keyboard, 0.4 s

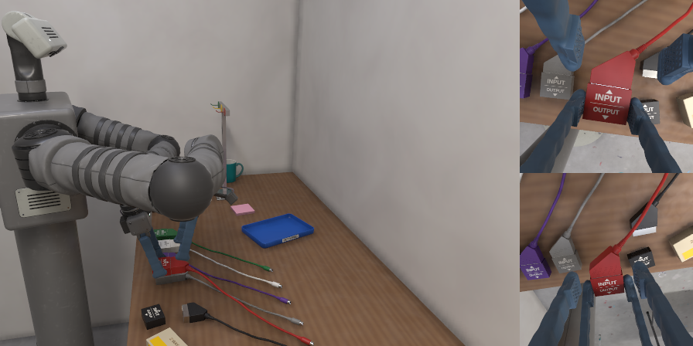R -189 511 898, -25 97 -6, 25 0 -97, 70. L -249 557 886, 25 97 6, 23 0 -97, 54. Camera 663, 1 33 95, 100 -2 0

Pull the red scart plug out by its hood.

R> a7 f32 s1 L> x14
